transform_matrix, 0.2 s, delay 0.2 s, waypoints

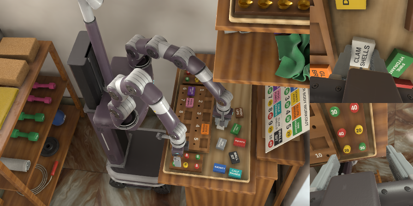R 343 -329 922, -1 1 -100, 0 -100 -1, 94. L 528 -61 808, -1 0 -100, 99 -17 -1, 39. Base. Camera 514 -1093 2443, -18 56 -81, 98 17 -10
right matrix: 1.000 0.000 -0.006 0.343 0.000 -1.000 0.006 -0.329 -0.006 -0.006 -1.000 0.922; gripper: 0.094
left matrix: 0.171 0.985 -0.010 0.528 0.985 -0.171 -0.003 -0.061 -0.005 -0.009 -1.000 0.808; gripper: 0.039
base: 0.000 0.000 0.000

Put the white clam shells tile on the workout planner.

right matrix: 1.000 0.000 -0.001 0.343 0.000 -1.000 0.000 -0.329 -0.001 0.000 -1.000 0.922
left matrix: 0.179 0.984 -0.009 0.527 0.984 -0.179 -0.004 -0.061 -0.006 -0.008 -1.000 0.820; gripper: 0.029
